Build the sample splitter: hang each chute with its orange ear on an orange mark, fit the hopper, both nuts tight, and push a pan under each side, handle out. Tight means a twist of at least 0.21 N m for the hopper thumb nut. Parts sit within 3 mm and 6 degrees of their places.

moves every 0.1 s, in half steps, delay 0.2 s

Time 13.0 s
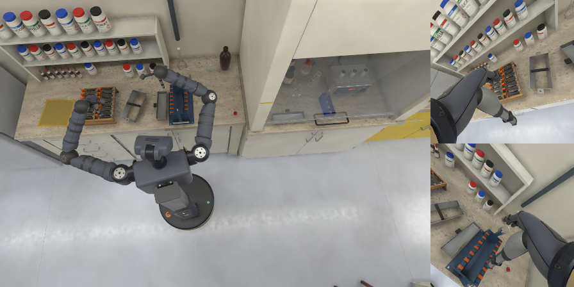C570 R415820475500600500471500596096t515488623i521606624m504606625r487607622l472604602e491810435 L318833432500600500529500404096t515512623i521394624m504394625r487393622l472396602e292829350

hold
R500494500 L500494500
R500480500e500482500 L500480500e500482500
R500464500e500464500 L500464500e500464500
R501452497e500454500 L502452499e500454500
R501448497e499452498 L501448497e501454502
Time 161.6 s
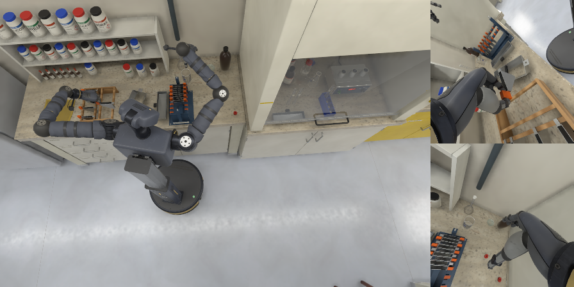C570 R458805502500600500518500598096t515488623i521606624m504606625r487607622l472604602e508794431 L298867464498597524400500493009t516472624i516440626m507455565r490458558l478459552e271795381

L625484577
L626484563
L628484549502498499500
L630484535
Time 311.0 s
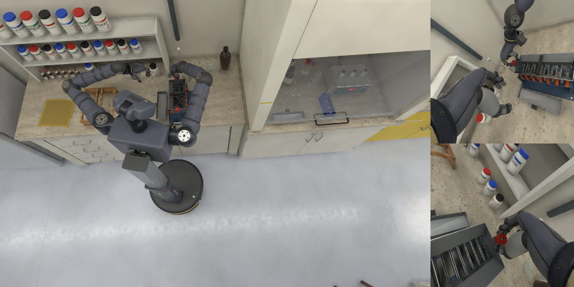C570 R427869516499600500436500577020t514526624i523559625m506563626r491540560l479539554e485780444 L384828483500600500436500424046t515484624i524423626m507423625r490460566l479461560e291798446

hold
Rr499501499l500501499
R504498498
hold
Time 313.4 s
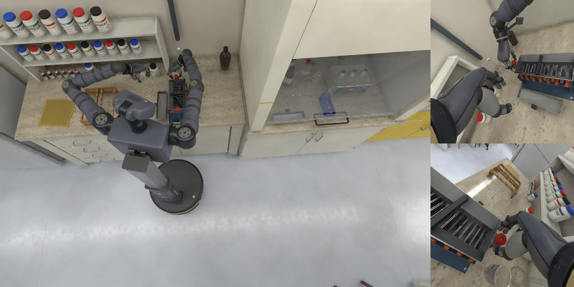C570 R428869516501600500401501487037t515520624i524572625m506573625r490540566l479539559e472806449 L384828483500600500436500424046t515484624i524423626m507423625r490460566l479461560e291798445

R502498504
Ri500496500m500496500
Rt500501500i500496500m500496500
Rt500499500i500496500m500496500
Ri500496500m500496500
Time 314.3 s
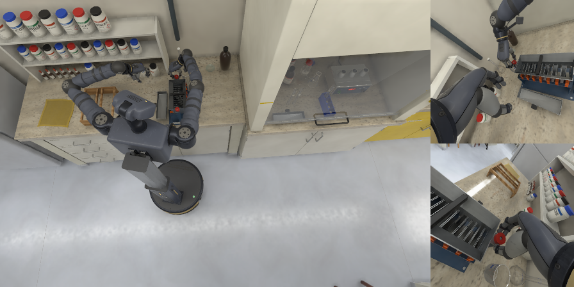C570 R428869516500600501401500487026t515523624i524564625m506564625r490540566l479539559e472806449 L384828483500600500436500423046t515484624i524423626m507423625r490460566l479461560e291798445

R504500500500552500500t501516497i499495498m500495498r500501499e569464484
R504498500501558502500t503529491i498488495m499488494r500500497l501501498
R503498501501562502500t504536486i497482493m499482491
R501498502501564502500t504533486r500500497l501500497
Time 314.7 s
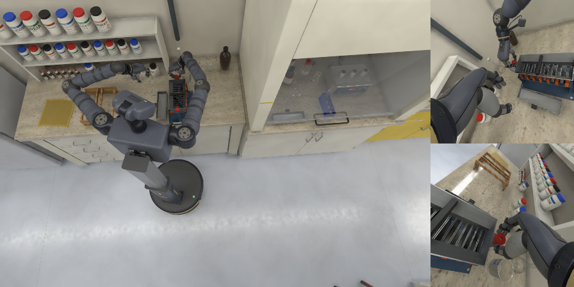C570 R428869516501600500401501512023t515524624i524562625m507563626r490540566l479539559e483802447 L384828483500600500436500423046t515484624i524423626m507423625r490460566l479461560e291798445

R501498502500562500500t504534486i497482493m498480490r500500497l500500498
R500498500500560500500t505534486r500500497l500500498
R500498500500558500500r500500497l500500498
R501498502501550502500e436416500
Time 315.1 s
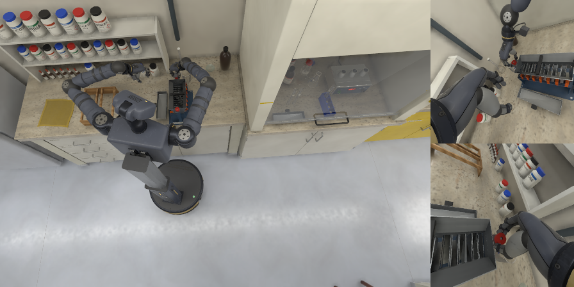C570 R428869516500600500416500554020t513527624i524561625m507563625r490540562l479539556e490790444 L384828483500600500436500423046t515484624i524423626m507423625r490460566l479461560e291798445

R503498501500530500500t509533486i496482493m503483491r500501497l500501498
R503498501502512499500
R503498501500504500500
Rt511533486r499501499l500501498
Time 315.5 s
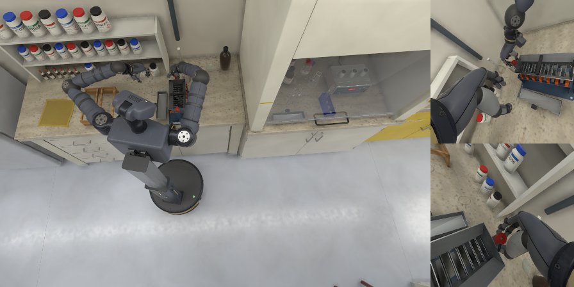C570 R428869516500600500438500578018t510528623i525560625m502561625r491540559l479540554e480775444 L384828483500600500436500423046t515484624i524423626m507423625r490460566l479461560e291798446

hold
hold
Rt511533487i495481492r500501499
hold
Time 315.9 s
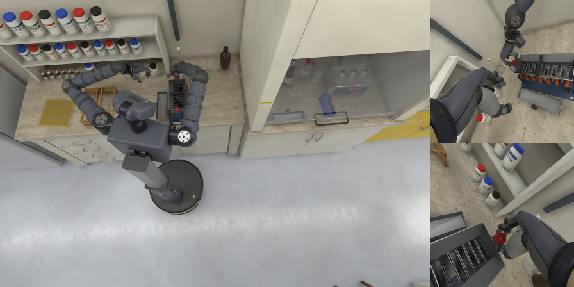C570 R428869516500600500440499580018t511528623i525561625m506562625r490541557l478541551e480774444 L384828483500600500436500423046t515484624i524423626m507423625r490460566l479461560e291798445

hold
hold
R502496499
hold
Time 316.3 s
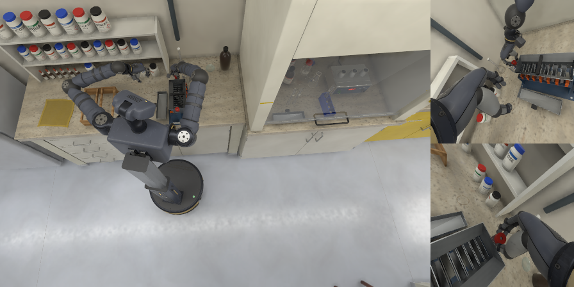C570 R428869516500600500439500580019t512527624i525561625m506562625r490542556l478541551e480775444 L384828483500600500436500424046t515484624i524423626m507423625r490460566l479461560e291798445

Rt512534486i496480491r500501499
hold
R501496497
hold
Rt506518495i496490496m500491496
R500494500t499500500i499500500m500499500
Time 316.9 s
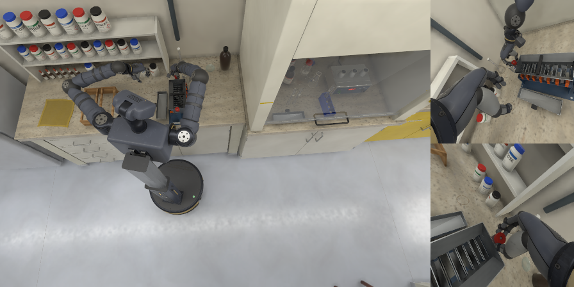C570 R429869517500600500440500580018t513528624i526561625m506561625r490543556l478541551e480774444 L384828483500600500436500423046t515484624i524423626m507423625r490460566l479461560e291798445

Rt500498500i500501500m500501500
Rt501498500i500502500m500502500
R502498499500496500500t501497499i500503499m500503499
R501502497500486500500t501494500i500509500m500508500r500499502l500499501
R499504498500466500500t501495500i498510500m500509500r500498506l500498505
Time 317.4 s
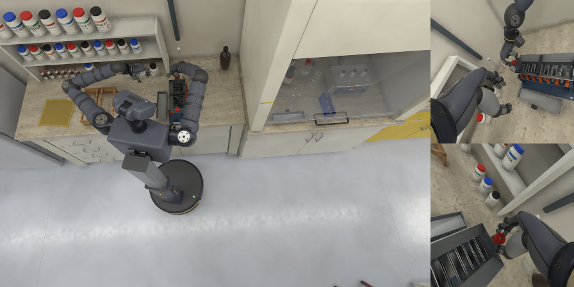C570 R428868517500600500440500580024t513525624i527563625m506564626r490543556l478541551e480774444 L384828483500600500436500423046t515484624i524423626m507423625r490460566l479461560e291798446

R500502500500446500500t501498500i498507500m500506500r500498506l500499504
R504500500500430500500t501500500i498502500r500497504
R504500498500418500500r500500504l501500502
R499500498500414500500
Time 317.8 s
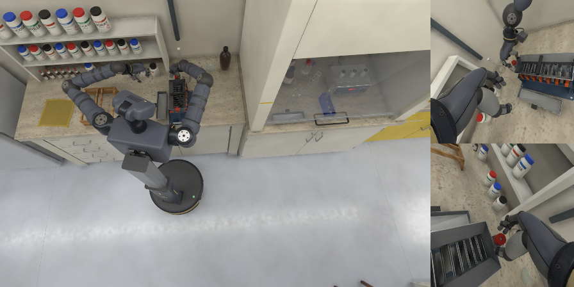C570 R428869516500600500423500564038t514520624i525573625m506573625r490541561l478540555e488785444 L384828483500600500436500423046t515484624i524423626m507423625r490460566l479461560e291798445

R497500497500420500500r500501503l500500502
R494500496500436500500l500500502
R497500497500456500500
R501500497500476500500l500500502
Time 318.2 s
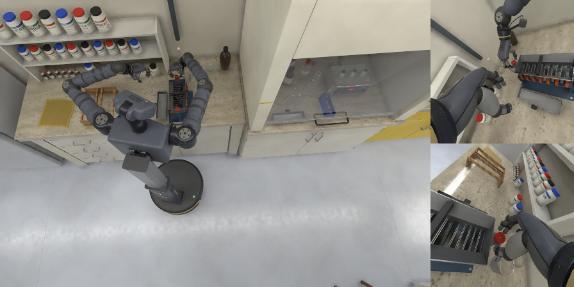C570 R429868516500600501401500516038t514520624i524573625m506573625r490540564l479540557e483802447 L384828483500600500436500423046t515484624i524423626m507423625r490460566l479461560e291798446

R504498498499490498500
hold
Rl501499500
R500500500500500500500
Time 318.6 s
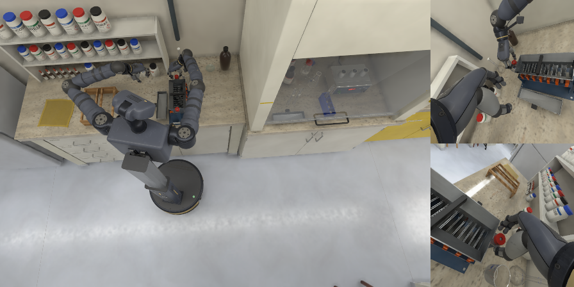C570 R428868516500600500401500488038t514520624i524573625m506573625r490540566l478540559e473805449 L384828483500600500436500423046t515484624i524423626m507423625r490460566l479461560e291798445

hold
hold
hold
hold
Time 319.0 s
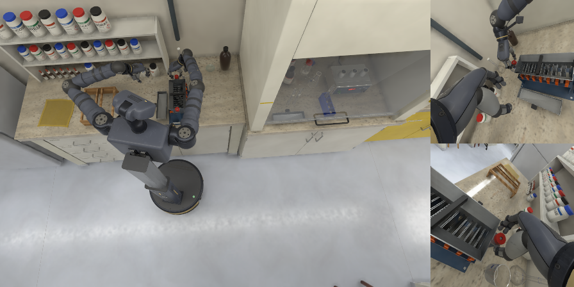C570 R428868516500600500401500488038t514520624i524573625m506573625r490540566l479539559e473805449 L384828483500600500436500424046t515484624i524423626m507423625r490460566l479461560e291798446

R500502500
hold
hold
hold
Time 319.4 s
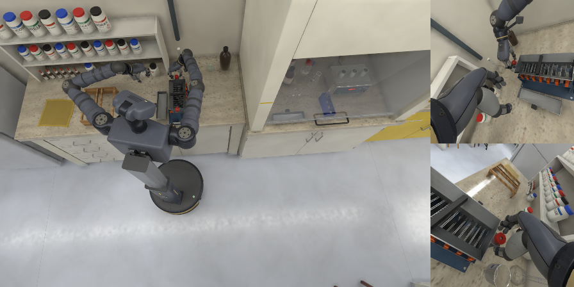C570 R428869516500600500401500488038t514520624i524573625m506573625r490540566l479539559e473806449 L384828483500600500436500423046t515484624i524423626m507423625r490460566l479461560e291798445

hold
R500500500t501503500i500496500m500496500
Rt501504500
Ri500495500m500495500
Rt500503500i500495500m500495500
Rt500503500i500495500m500496500
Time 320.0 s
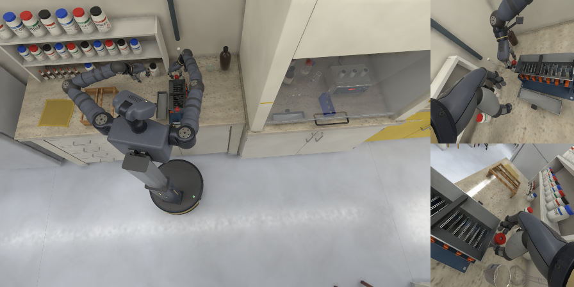C570 R428869516500600500401500488033t515522624i524570625m506570625r490540566l479539559e472806449 L384828483500600500436500423046t515484624i524423626m507423625r490460566l479461560e291798445

Ri500495500m500495500
Rt500498500i500495500m500495500
R499500498500502500500i499495500m501500500
R500500500500520500500t500505499i499498499m500497499
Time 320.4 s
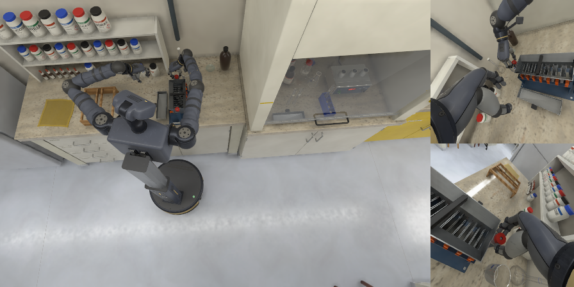C570 R428869516500600500401500488025t515525624i524564625m506565625r490540566l479539559e472806449 L384828483500600500436500423046t515484624i524423626m507423625r490460566l479461560e291798445

R503500501500540500500t502521495i498492497m500491496r500500498l500501498
R503498501500552500500t503527492i498489496m499488495r500500497l500500497
R503498501501558502500t504527491i498488495m499487494l501500497
R501498502501562502500t506529490i497486495m499485493r500500497l501500498
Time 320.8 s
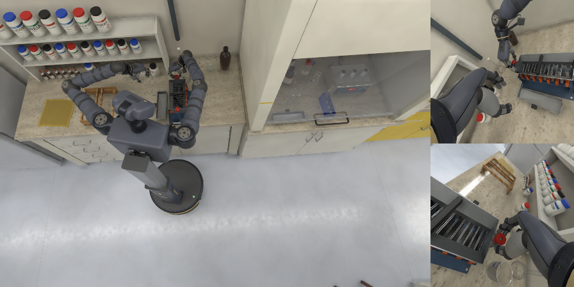C570 R428869516501600500400501498023t514524624i524561625m506563625r490540566l479539559e479803448 L383828483500600500436500423046t515484624i524423626m507423625r490460566l479461560e291798445

R502498504500564500500t509531489i497484494m500483492r500500497l501501498
R502498504500564500500t512532487m500482491l500500498
R502498504502562499500t514533487m499482491r500500497l500500498e482414495
R503498501502558499500t516533487i496485494l500500498
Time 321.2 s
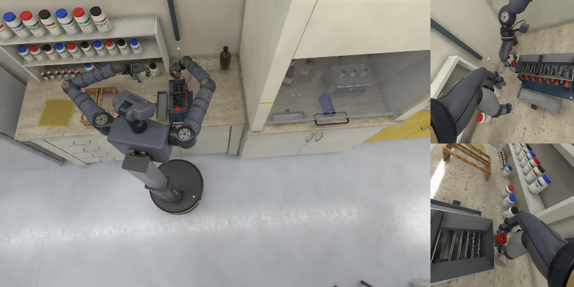C570 R428869516500600500410500544019t507527623i524560625m506563625r490540561l479540555e490795445 L384828483500600500436500423046t515484624i524423626m507423625r490460566l479461560e291798445

R503498501500550500500t518533487r500501497l500501498
R503498501500532500500
R503498501500514500500t521532487m497481491l500501499
Rm497481490r499501499l500501499
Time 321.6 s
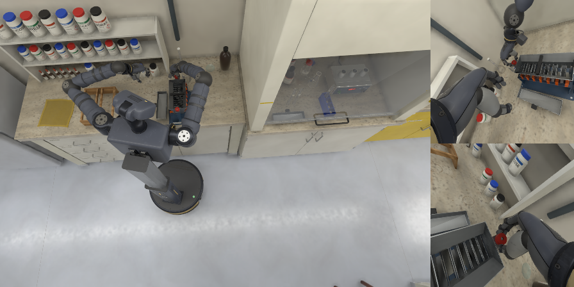C570 R428869516500600500435500576018t505528623i525559625m508563625r491540558l479540553e483778444 L384828483500600500436500423046t515484624i524423626m507423625r490460566l479461560e291798445

R504498500t522533486i496485493
hold
Rt522533486i496483492m500482491r500501499
hold
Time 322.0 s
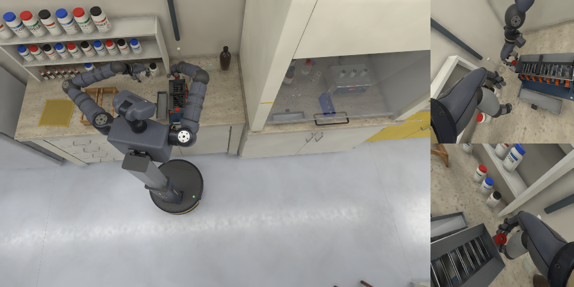C570 R428869516499600500439500579018t506528623i524560625m505563625r490542557l478541551e481776444 L384828483500600500436500423046t515484624i524423626m507423625r490460566l479461560e292798446

hold
R500498500t515526491i498486495m501487494
R500498500500502500500t506509498i499495498m501496498
R497498499500494500500t500499500i500501500m500501500
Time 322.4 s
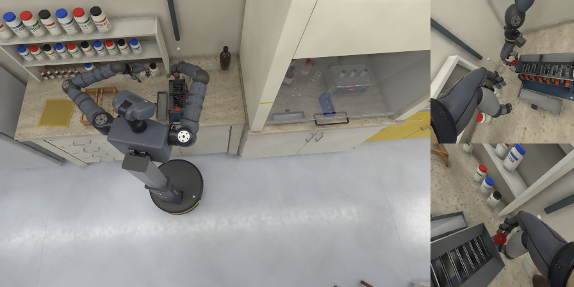C570 R428869516500600500439500579018t508528623i524561625m504562625r490542556l478541551e481776444 L384828483500600500436500424046t515484624i524423626m507423625r490460566l479461560e292798446

R497500499500480500500t500498500i499502500m499502500
R497500499499460498500t501497500i499503500m499503500
R501500497499440498500t501497500i500504500m499504500
R504500498500426500500t505494500i500509500m501507500r500499504l500500503
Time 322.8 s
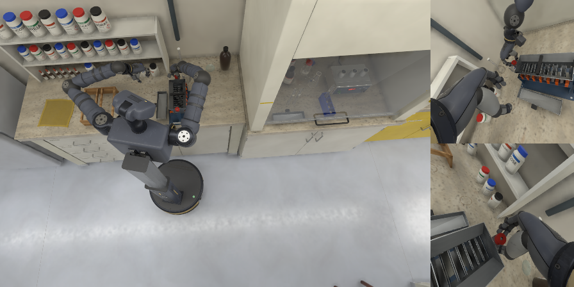C570 R428869516500600500436500576022t506526623i524562625m505564625r490542556l478541551e484779444 L384828483500600500436500424046t515484624i524423626m507423625r490460566l479461560e292798446

R504500500501418502500t506496501m502506500l500499503
R500500500501420502500t506498501r500499507l501498506
R497500497500428500500r500499505
R497500497499446498500i500501501r500499505l500500503
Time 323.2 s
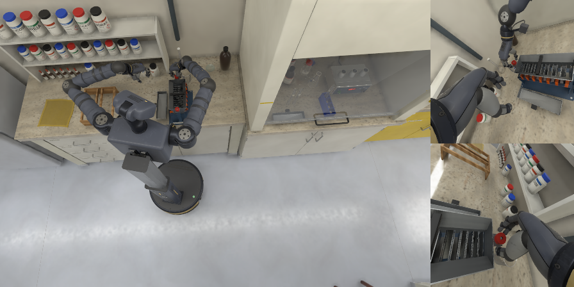C570 R428869516501600500408501540033t510521623i524569625m504570625r490542558l478541553e488798445 L384828483500600500436500423046t515484624i524423626m507423625r490460566l479461560e291798445

R498498496500466500500t501501500m500501500r500500502l500500502
R501498497500484500500r500500502
hold
Rl500500501
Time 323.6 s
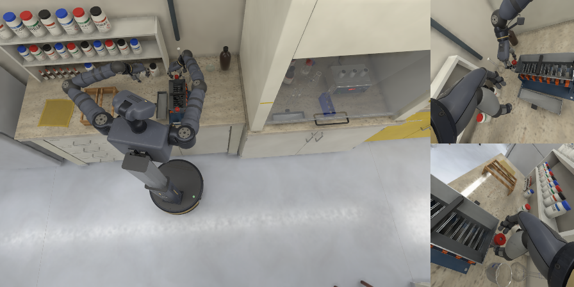C570 R428869516500600500400500495037t514520624i524573625m506572625r490540565l479540558e476805448 L384828483500600500436500423046t515484624i524423626m507423625r490460566l479461560e292798446

hold
Rt501503500i500494499m501497500
R501500502t501504500m501496500
R501502502i500494500m500496501
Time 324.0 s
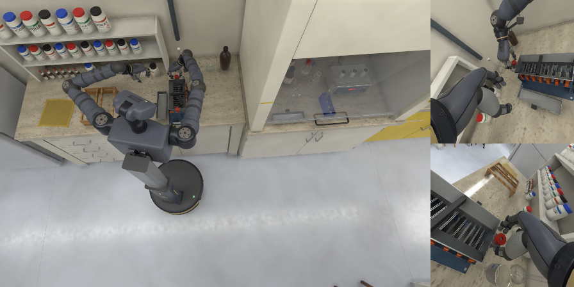C570 R428869516500600500400500491037t514521624i524573626m506573625r490540566l478539559e475805449 L384828483500600500436500424046t515484624i524423626m507423625r490460566l479461560e292798446

R501502502500498500500t500504500i500496500m500496500
Rt500498500i500496500m500495500
Ri500495500m500495500
Ri500501500m500495500
